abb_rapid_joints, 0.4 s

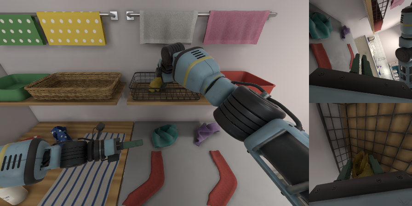R joints 110 -4 -64 28 59 -70 -75, 751 -37 363, 59 16 -79, -76 -22 -62, 50. L joints 92 56 -100 120 38 5 88, 449 58 240, 34 -92 -17, -52 -34 79, 8. Torso joints 485. Base. Head 0 32. Camera 145 0 609, 85 0 -53, 0 -100 0
T_ROB_R: MoveAbsJ [110.4,-4.4,-64.0,28.4,59.0,-70.0,-74.7], vmax, fine, tool0;
T_ROB_R: g_MoveTo 49.8;
T_ROB_L: MoveAbsJ [92.5,56.1,-99.5,120.4,37.8,4.5,87.9], vmax, fine, tool0;
T_ROB_L: g_MoveTo 7.9;
Set_torso [485.0];
Set_base [0.0,0.0,0.0];
Set_head [0.0,32.0];

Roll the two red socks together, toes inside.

T_ROB_R: MoveAbsJ [110.0,-3.2,-64.0,30.5,58.9,-70.6,-74.0], vmax, fine, tool0;
T_ROB_L: g_MoveTo 8.9;
Set_base [0.0,-0.2,0.0];
Set_head [0.0,32.1];
